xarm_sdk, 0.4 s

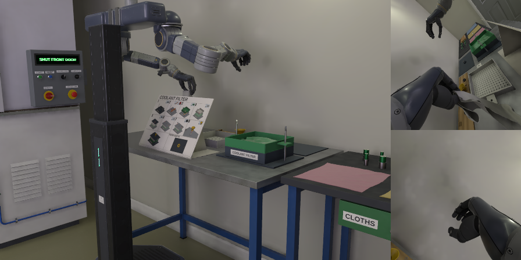R 509 -261 1272, 68 18 -71, 68 18 71, 25, tips 15 26 124, 21 67 125, 4 67 125, -13 67 122, -27 69 109. L 457 70 1124, 24 -26 -93, -18 93 -31, 0, tips 15 -37 123, 17 -51 125, 3 -47 125, -13 -47 122, -27 -49 110. Base. Camera -930 -1482 1270, 67 73 -17, 74 -68 -1
right.set_servo_cartesian([509.4, -260.8, 1272.4, 135.0, 0.0, 105.0])
right.set_gripper_position(224)
right.move_thumb(15.4, 26.5, 124.3)
right.move_index(20.9, 66.8, 125.3)
right.move_middle(4.1, 66.7, 124.9)
right.move_ring(-12.8, 67.5, 121.6)
right.move_little(-27.2, 69.3, 109.0)
left.set_servo_cartesian([457.3, 69.7, 1123.9, -161.9, 10.4, -165.7])
left.set_gripper_position(0)
left.move_thumb(14.9, -36.8, 123.4)
left.move_index(16.9, -50.8, 125.4)
left.move_middle(2.6, -47.2, 125.5)
left.move_ring(-12.6, -46.6, 122.0)
left.move_little(-27.4, -49.0, 109.5)
base.move(0.0, 0.0, 0.0)

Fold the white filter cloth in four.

right.set_servo_cartesian([509.5, -260.7, 1272.4, 135.0, 0.0, 105.0])
right.set_gripper_position(225)
right.move_thumb(15.3, 26.2, 124.3)
right.move_index(21.4, 67.3, 125.0)
right.move_middle(4.0, 66.6, 124.9)
right.move_ring(-13.0, 67.0, 121.7)
left.set_servo_cartesian([457.9, 40.8, 1101.1, -161.8, 10.5, -165.7])
left.move_thumb(17.3, -54.9, 116.7)
left.move_index(19.3, -34.7, 118.5)
left.move_middle(4.3, -40.4, 121.8)
left.move_little(-27.3, -49.0, 109.5)
base.move(0.1, -0.1, 0.0)
